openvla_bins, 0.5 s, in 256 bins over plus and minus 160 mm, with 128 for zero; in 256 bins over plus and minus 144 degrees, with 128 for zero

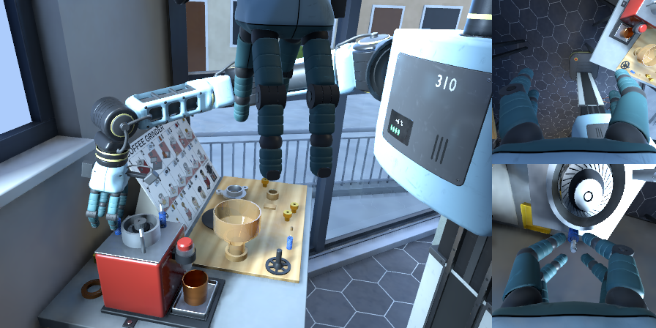R -290 112 733, -22 89 41, 6 43 -90, 22, tips 19 -19 131, 19 19 131, -19 19 131, -19 -19 131. L 25 -30 307, -3 91 42, -17 -41 89, 112, tips 19 66 131, 19 -66 131, -19 -66 131, -19 66 131. Base. Camera 605, 3 -91 -42

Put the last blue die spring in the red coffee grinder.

165 86 150 129 111 121 61 128 125 128 128 129 128 128 130 129 128 126 128 128 128 128 128 128 128 255 128 128 128 128 128 128 128 128 128 128 128 128 128 128 128
